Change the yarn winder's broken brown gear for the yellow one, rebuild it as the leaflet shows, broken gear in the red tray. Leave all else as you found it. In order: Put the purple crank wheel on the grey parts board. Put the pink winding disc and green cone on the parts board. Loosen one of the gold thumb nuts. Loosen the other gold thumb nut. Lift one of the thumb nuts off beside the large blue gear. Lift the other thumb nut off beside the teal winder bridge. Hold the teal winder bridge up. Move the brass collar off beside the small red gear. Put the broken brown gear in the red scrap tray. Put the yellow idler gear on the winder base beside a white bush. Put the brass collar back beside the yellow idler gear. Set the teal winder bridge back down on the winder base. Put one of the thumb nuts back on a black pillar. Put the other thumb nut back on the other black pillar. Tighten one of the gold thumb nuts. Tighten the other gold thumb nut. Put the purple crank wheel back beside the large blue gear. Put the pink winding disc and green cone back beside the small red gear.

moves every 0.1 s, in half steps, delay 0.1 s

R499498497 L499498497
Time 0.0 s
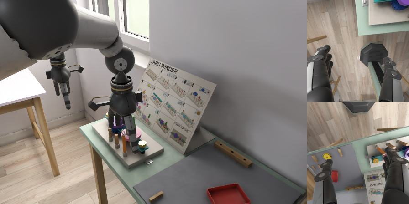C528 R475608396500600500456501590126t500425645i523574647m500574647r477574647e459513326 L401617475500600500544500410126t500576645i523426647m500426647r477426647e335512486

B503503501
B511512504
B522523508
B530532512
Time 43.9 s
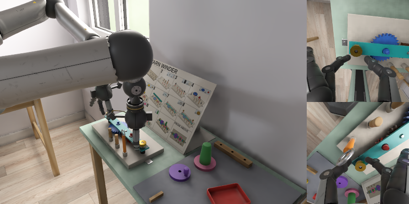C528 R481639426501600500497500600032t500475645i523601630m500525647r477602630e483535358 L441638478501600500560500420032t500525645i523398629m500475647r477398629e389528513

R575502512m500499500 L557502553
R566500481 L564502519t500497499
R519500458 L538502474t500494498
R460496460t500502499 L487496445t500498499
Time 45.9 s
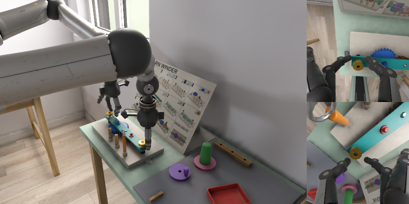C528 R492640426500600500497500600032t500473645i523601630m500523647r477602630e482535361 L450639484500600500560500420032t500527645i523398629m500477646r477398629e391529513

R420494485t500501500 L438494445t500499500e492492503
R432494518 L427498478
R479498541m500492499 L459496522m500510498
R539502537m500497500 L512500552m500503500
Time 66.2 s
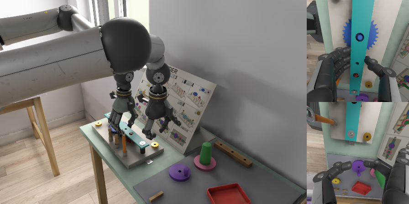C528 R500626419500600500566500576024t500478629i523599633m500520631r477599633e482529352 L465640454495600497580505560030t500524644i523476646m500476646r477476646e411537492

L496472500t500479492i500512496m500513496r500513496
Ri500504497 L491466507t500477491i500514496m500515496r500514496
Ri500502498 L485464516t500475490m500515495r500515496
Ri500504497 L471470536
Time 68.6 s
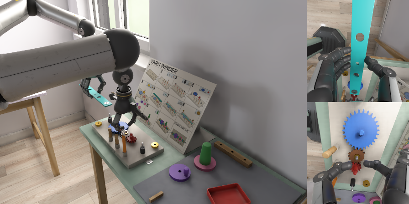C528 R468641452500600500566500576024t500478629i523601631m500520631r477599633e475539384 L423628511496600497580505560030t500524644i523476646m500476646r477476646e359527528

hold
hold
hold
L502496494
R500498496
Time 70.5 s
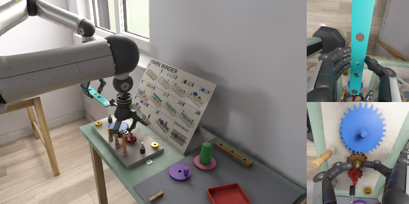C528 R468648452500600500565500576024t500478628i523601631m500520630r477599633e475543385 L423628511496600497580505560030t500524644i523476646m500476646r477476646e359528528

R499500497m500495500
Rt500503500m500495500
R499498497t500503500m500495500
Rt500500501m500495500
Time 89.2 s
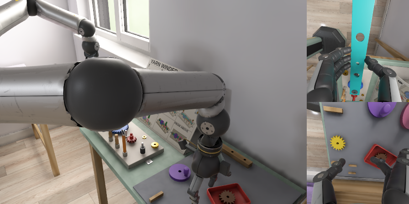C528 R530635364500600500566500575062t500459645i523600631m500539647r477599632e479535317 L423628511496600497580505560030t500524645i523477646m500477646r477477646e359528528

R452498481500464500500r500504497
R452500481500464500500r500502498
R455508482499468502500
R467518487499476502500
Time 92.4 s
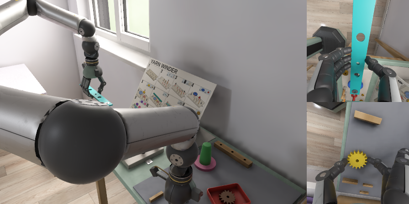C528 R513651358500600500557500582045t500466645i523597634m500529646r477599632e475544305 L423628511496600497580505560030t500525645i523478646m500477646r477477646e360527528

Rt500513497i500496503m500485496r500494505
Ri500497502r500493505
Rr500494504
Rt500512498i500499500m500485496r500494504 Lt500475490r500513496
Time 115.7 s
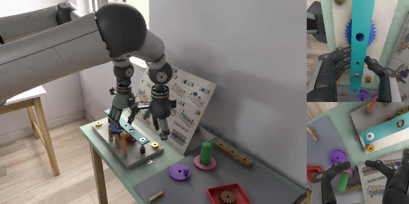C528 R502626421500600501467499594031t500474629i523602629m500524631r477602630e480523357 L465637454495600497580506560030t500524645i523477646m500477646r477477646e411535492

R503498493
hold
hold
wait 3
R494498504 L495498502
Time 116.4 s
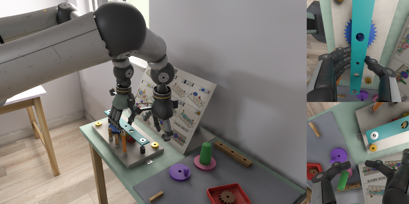C528 R504626420500600500463500593031t500474629i523602629m500524631r477602630e480522356 L465637454495600497580505560030t500524645i523477646m500477646r477477646e411535492

L494498504
hold
hold
hold
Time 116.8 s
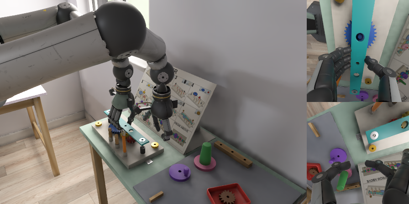C528 R503626420500600500463500593031t500474629i523602629m500524631r477602630e480522357 L465637454496600497580505560030t500524645i523477646m500477646r477477646e410535492

L498498499
L499500497
L498502495502502501500
L497504497
L498506499500500500500
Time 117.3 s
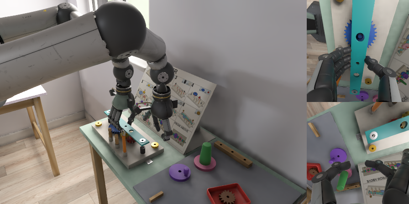C528 R503626420500600500463500593031t500474629i523602629m500524631r477602630e480522357 L465637454495600498580505560030t500524645i523477646m500477646r477477646e411535492

L497508501
L497510501
L496510500
L496510499
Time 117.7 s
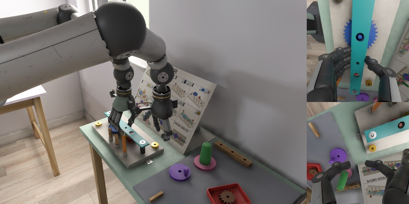C528 R503626420500600500463500593031t500474629i523602629m500524631r477602630e480522357 L465639454495600498580505560030t500524645i523477646m500477646r477477646e411537491

L497508501
L497508501
L497510501
L498510499
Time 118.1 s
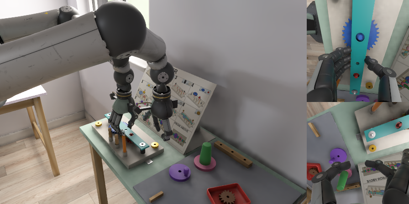C528 R503626420500600500463500593031t500474629i523602629m500524631r477602630e480522357 L465642454495600498580505560030t500524645i523477646m500477646r477477646e411538491

L498508499
L497498501
hold
L498498499
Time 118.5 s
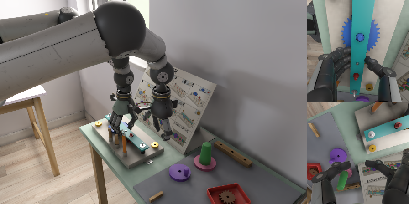C528 R503626420500600500463500593031t500474629i523602629m500524631r477602630e480522357 L465643454495600498580505560030t500524644i523477646m500477646r477476646e412539491

hold
hold
hold
Lt500478492i500512497m500513496r500513496
Lt500490497i500505499m500506499r500506499
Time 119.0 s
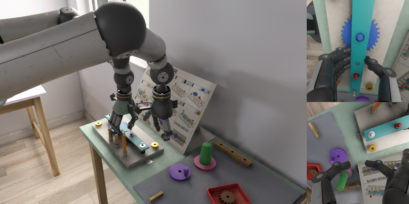C528 R503626420500600500463500593031t500474629i523602629m500524631r477602630e480522357 L465643454495600498580505560030t500524644i523477646m500477646r477476646e412539491

L498496499t500501500i500500501m500500501r500500501
L496494499i500499500m500499500r500499500
L496492499
L497490501t500500499i500499499m500499499r500499499
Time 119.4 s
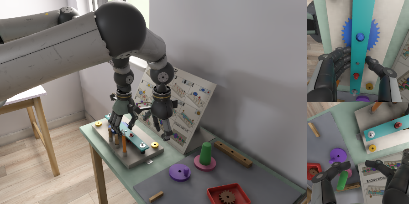C528 R503626420500600500463500593031t500474629i523602629m500524631r477602630e480522357 L465643454495600498580505560034t500527645i523475647m500475647r477475647e412539491

L497488501t500501500i500498500m500498500r500498500
L497484501t500505500i500494500m500494500r500494500
L497472501t500506500i500495500m500495500r500495500
L495460502
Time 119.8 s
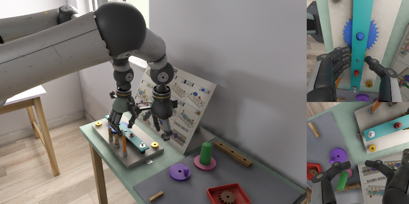C528 R503626420500600500463500593031t500474629i523602629m500524631r477602630e480522357 L465640454495600498580505560039t500529645i523472647m500472647r477472646e411537492

L487454512501500496500
L480452524502500494500
L476466527504500495500
L480482524504498495500
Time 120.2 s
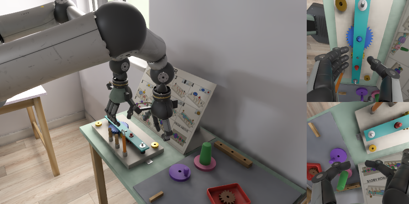C528 R503626420500600500463500593031t500474629i523602629m500524631r477602630e480522357 L463630457498600499580502560046t500533645i523469647m500469647r477469646e407531496

L488492515
hold
hold
hold
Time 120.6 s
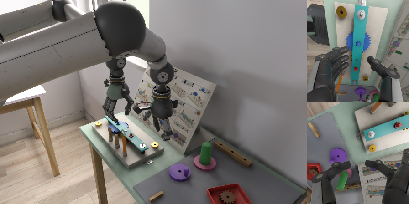C528 R503626420500600500463500593031t500474629i523602629m500524631r477602630e480522357 L461629460500600500580500560046t500533645i523469647m500469647r477469646e404530499

hold
Lt500502501i500496501m500497501r500496501
Lt500512504i500483502m500487503r500481503
Lt500524504i500456498m500472503r500461501
Lt500534501i500443489m500464500r500438485
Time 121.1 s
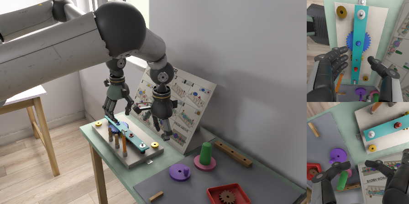C528 R503626420500600500463500593031t500474629i523602629m500524631r477602630e480522357 L461629460500600501580500560053t500536646i523464648m500465648r477464648e404530499

Lt500531498i500454486m500470497r500449481
Li500469484
Lt500513497i500484489r500489491
Li500491493m500497499r500493494
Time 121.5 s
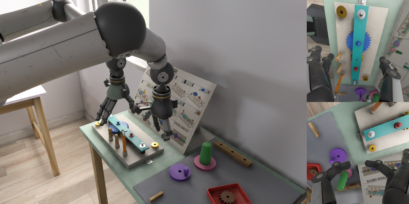C528 R503626420500600500463500593031t500474629i523602629m500524631r477602630e480522357 L461629460500600501580500560123t500569647i523406636m500429648r477404635e404530499

Lr500494495
Rt500498503m500502502 Lt500501499i500498498
Rt500488511m500513510
Rt500472517m500531516 Lr500499499
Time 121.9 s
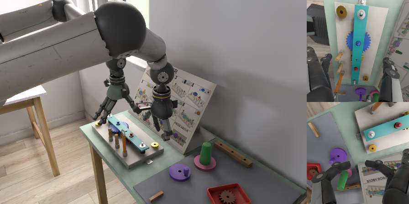C528 R503626420500600500463500593032t500474629i523602629m500524631r477602630e480522357 L461629460500600501580500560126t500575646i523398630m500426647r477398630e404530499

Rt500458514m500538514 Li500498498
Rt500462506m500532506
Rt500474499m500522499
Rm500511498 Lr500498498
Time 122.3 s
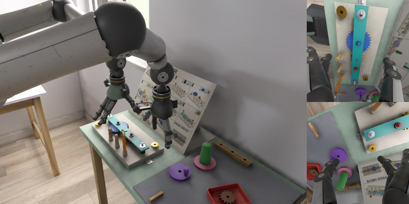C528 R503626420500600500463500593109t500436647i523602629m500563648r477602630e480522357 L461629460500600501580500560126t500575645i523399631m500426647r477399630e404530499

hold
Rm500502500
R495498507t500503500m500496500 L494498500500504500500t500497500i500498498m500503500
R491500518t500507500m500492500 L490498503500512500500t500493500m500507500r500498498
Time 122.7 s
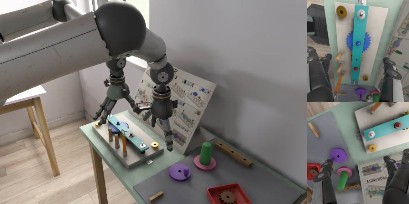C528 R503626420500600500463500593126t500425645i523602629m500573646r477602630e480522357 L461629460500600501580500560126t500575645i523399631m500426647r477399631e404530499

R486500531t500509500m500489500 L484500507500520500500t500490500m500510500
R481502542t500510500m500489500 L478500511500526500500t500489500m500510500
R480512546t500509500m500489500 L474498511500530500500t500491499m500510499r500498498
R480528544t500508500m500489500 L471498512498532499500t500492499m500510499
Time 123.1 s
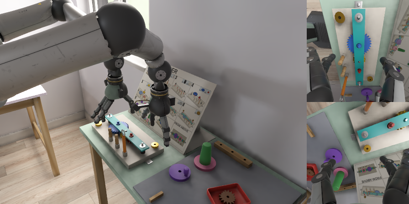C528 R501627427500600500463500593110t500434645i523602629m500562647r477602630e479524362 L458629461499600501587500549111t500565645i523400631m500437647r477399631e403529501

R485540533t500507500m500489500 L471498512498534499500t500494500m500511500
R491544516t500506499m500489500 L472498510500534500500t500494500m500511500e485486511
R497538503t500507499m500489500 L472498510500536500500t500493500m500511500
R497528497t500507499m500489500 L472498510500536500500t500492500m500511500
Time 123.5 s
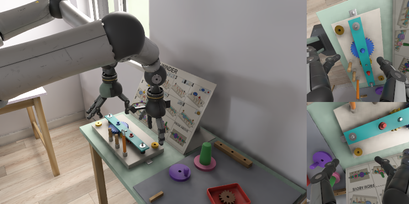C528 R498635434500600499463501593088t500443646i523602629m500549647r477602630e479529370 L452629464500600500597500525090t500558645i523400631m500450647r477400631e398526504

R497516497t500508500m500488500 L472498510500534500500t500491500m500511500
Rt500509500m500488500 L471498512500534500500t500491500m500512500
Rt500510500m500490500 L471498512500534500500t500491500m500512500
Rt500510500m500495500 L474498511500534500500t500491500m500505500
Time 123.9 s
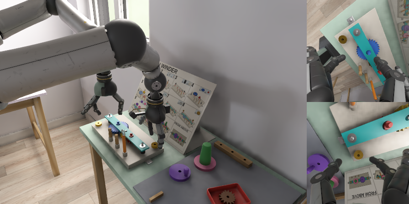C528 R498639434500600500463500593066t500451645i523602629m500535647r477602630e479532370 L446629466500600500600500498068t500549645i523400631m500463647r477400631e394524508

Rt500509500m500496500 L474498511500534500500t500492500m500505500
Rt500509500 L472498510500534500500t500491500
Rt500510500 L472498510502534501500t500490500
Rt500502500i500500501m500496499 L472498510502534501500t500499500m500502500e487488506
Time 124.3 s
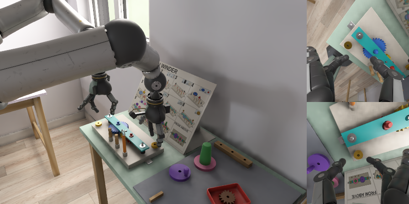C528 R498639434500600500463500593050t500461645i523602629m500529647r477602630e479532370 L441629469500600500596500472052t500540645i523400631m500470647r477400631e390522511

Rt500505499i500497503m500491498r500497502 L475500509500534500500t500493498i500499499m500512497r500499499e484488507
Rt500502500i500500501m500501500r500500499 L477502508500536500500t500498500i500498498m500501500r500498498
Rm500501501r500501499 L479514509500530500500t500495500m500498501
Rt500503500i500501499m500505501 L482528508500520500500i500496496m500494501r500496496
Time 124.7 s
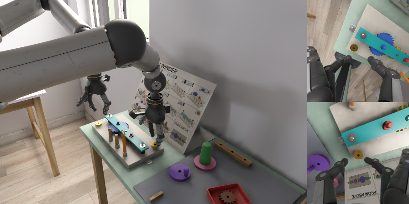C528 R498639434500600500463500593039t500467645i523601630m500524646r477600631e479532370 L435629471500600501585500447039t500533645i523400632m500477645r477401632e386520512

Ri500501499 L485536505500512500500t500497500
L491536501
L496528499r500497498
L499512497500500500500
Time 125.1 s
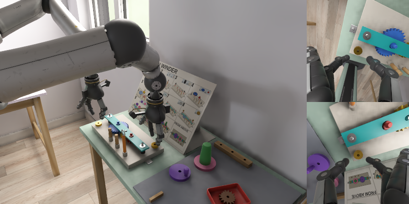C528 R498639434500600500463500593041t500469645i523601631m500528647r477602629e479532370 L433637473500600500579500438041t500531645i523400632m500472646r477400632e386524514

Lr500497497
L498498499
Lr500499499
hold
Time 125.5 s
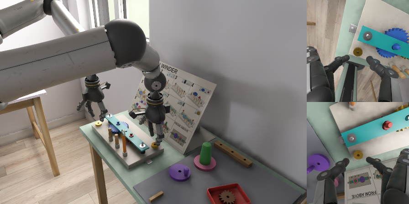C528 R498639434500600500463500593041t500469645i523601630m500528647r477602629e479532370 L433638473500600500579500438041t500530645i523400632m500471646r477397629e387525514

hold
R499500497 L501498498
hold
R499498497
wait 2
R497516501 L498518499
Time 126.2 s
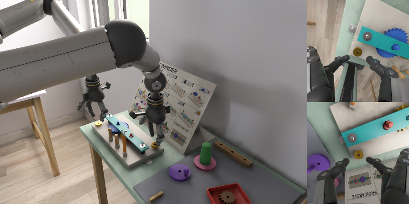C528 R498639434500600500463500593041t500469645i523601630m500528647r477602629e479532370 L433638473500600500579500438041t500530645i523400632m500471646r477397629e387525514

R499536504e499524519 L497536501
R499540502e499526519 L497542501
R500530500e499520513 L499534502
R497518497 L498518499
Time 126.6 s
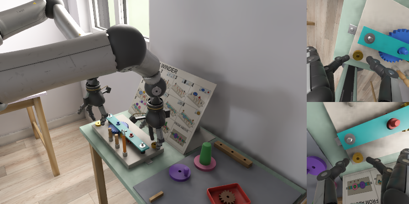C528 R498645434500600499463500593041t500469645i523601630m500528647r477602629e479536372 L433645473500600500579500438041t500530645i523400632m500471646r477397629e389529514

hold
L497498497
R498500499
Rt500502500m500498500 Lt500498500i500497497m500501500
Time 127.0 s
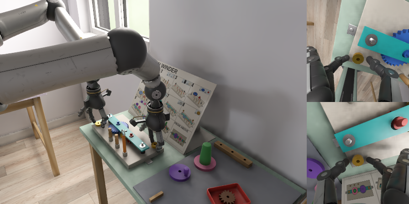C528 R498648434500600500463500593041t500469645i523601630m500528647r477602629e479537372 L433647473500600500579500438041t500530645i523400632m500471646r477397629e389531514

Rt500505500m500495500 Lt500495500m500505500
Rt500508500m500492500 Lt500491500m500508500
Rt500505500m500495500 Lt500495500i500497497m500506500
Rt500505500m500495500 Lt500495500m500505500
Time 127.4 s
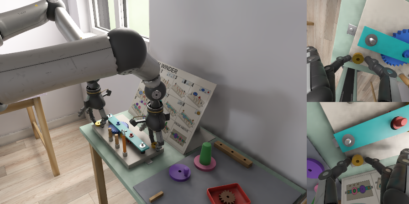C528 R498648434500600500463500593032t500473645i523601630m500524646r477602629e479537373 L433647473500600500579500438031t500525645i523401632m500477646r477397629e389531514

Rt500499500m500496500 Lt500498500m500502500
Rt500503499i500501499m500497499 Lt500496499i500497498m500505499r500501501
Rt500506498i500499501m500492498r500496503 Lt500493498i500500499m500510497r500506505
Rt500511497i500496504m500488496r500494505 Lt500490497i500504503m500514495
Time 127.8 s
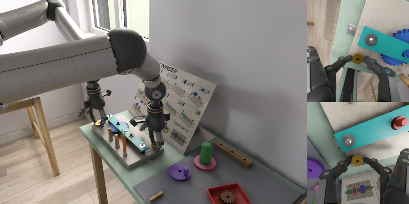C528 R498648434500600500463500593028t500474645i523601631m500520646r477602629e479537373 L433647473500600500579500438025t500522645i523400632m500480646r477398629e389531514

Ri500493506m500489496r500494505 Li500506505r500506505
R497494501t500512497i500492506m500490497r500494505 L498496499t500490497i500506505m500514495r500506505
R497482501m500490497r500494505 L498486499i500507505r500506505
R497466501i500494504r500493505 L498472499i500507505r500507505
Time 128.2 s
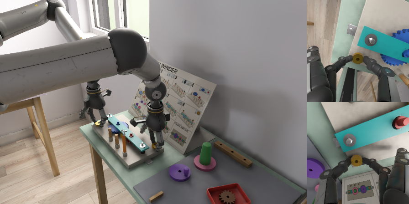C528 R498648434500600499463500593023t500476645i523593637m500517645r477595635e479537373 L433647473500600500579500438023t500521645i523406636m500481646r477405636e389531514

R496446499i500494504m500488496r500493504 L498454499i500507504r500507504
R491432494500502500500t500508498i500494504m500489496r500493504 L501442498i500506504r500504503
R484442487500512500500t500504499i500495503m500493498r500493504 L510444506500506500500r500505503e493464491
R473460481500524500500t500503499i500499500m500495498r500494503 L525450514500514500500i500504502r500505503
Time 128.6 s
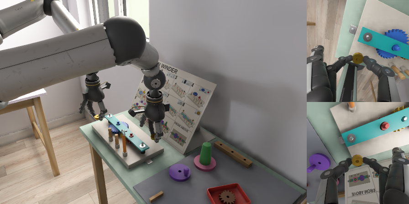C528 R497636434500600500465500594023t500477645i523587641m500518646r477587641e479531370 L433637473500600500578500438023t500521645i523414641m500481646r477411640e387525514

R465480473500530500500i500501499r500497501 L537468521500522500500i500501501r500502501
R461492474499532502500i500501499r500501500e505498476 L542486523499528502500i500501500r500501501
R465498475499532502500t500505499i500499500m500494498r500503499e504498480 L539496522500526500500r500502501
R469502481500526500500e504504484 L529502518500522500500i500499499r500501500
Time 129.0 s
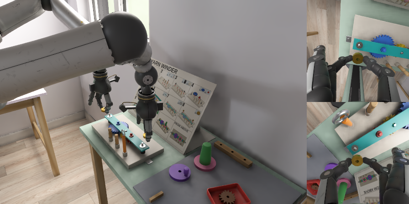C528 R490632429500600500487500599024t500477645i523586641m500518646r477584642e480528363 L442631478500600500566500425023t500521645i523416643m500481646r477415642e387520512

R479512487500514500500t500504499 L515512510500512500500i500502501r500498499
R490520494499506502500 L505520504i500503502r500500499
R495514496i500501500 L499514502
Rr500501499 L500504500i500502501r500501500
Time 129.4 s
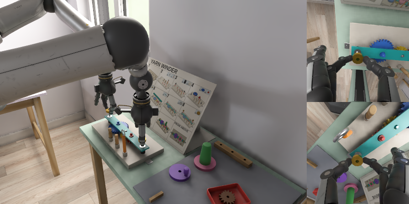C528 R486635426499600500497500600024t500477645i523585642m500518646r477585642e481530360 L445634480500600500560500420023t500521645i523417643m500481646r477415642e389522511

Li500500499r500504502
Li500499499r500505502
R498498499 Li500501500
R499500502 L497498501i500503501r500503501
